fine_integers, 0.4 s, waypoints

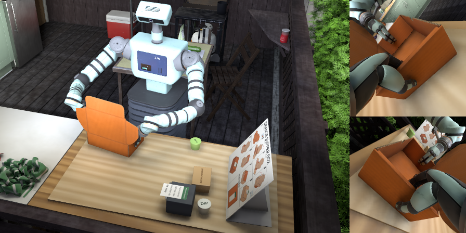R 525 -123 54, 1 9 -100, 2 100 9, 34, tips 13 19 104, 18 65 105, 3 66 105. L 538 111 48, 1 -3 -100, 2 100 -3, 4, tips 14 -31 103, 19 -47 105, 3 -48 103. Base. Camera 1875 839 1263, -77 -30 -56, -38 92 4
52469,-12307,5412,315,31337,1416,3410,1298,1865,10427,1773,6509,10507,324,6561,10497,53798,11091,4780,249,31295,-543,366,1393,-3137,10319,1895,-4738,10470,309,-4788,10291,0,0,0

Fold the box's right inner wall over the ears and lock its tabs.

52734,-12770,5142,315,31271,1746,1130,1304,2475,10310,1776,5727,10421,321,6057,10406,53801,11015,4509,233,31318,-534,32,1761,-5558,9119,1752,-3627,10009,386,-3821,9795,0,-4,-2
